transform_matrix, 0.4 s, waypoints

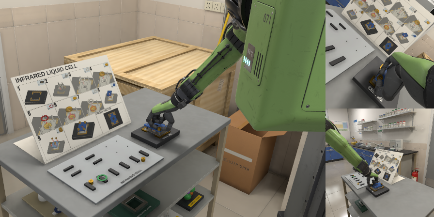R 181 -646 45, 0 0 -100, 87 -50 0, 7, tips 18 32 105, 19 63 108, 7 44 69, -10 41 62. Base. Camera 320 457 658, -12 -90 -42, -99 10 7
matrix: 0.501 0.865 0.001 0.181 0.865 -0.501 -0.004 -0.646 -0.003 0.003 -1.000 0.045; gripper: 0.007; thumb: 0.018 0.032 0.105; index: 0.019 0.063 0.108; middle: 0.007 0.044 0.069; ring: -0.010 0.041 0.062
base: 0.000 0.000 0.000

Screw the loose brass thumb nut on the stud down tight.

matrix: 0.501 0.866 0.000 0.181 0.866 -0.501 -0.004 -0.646 -0.003 0.002 -1.000 0.045; gripper: 0.000; thumb: 0.009 0.037 0.106; index: 0.027 0.056 0.107; middle: 0.007 0.044 0.070; ring: -0.010 0.041 0.063
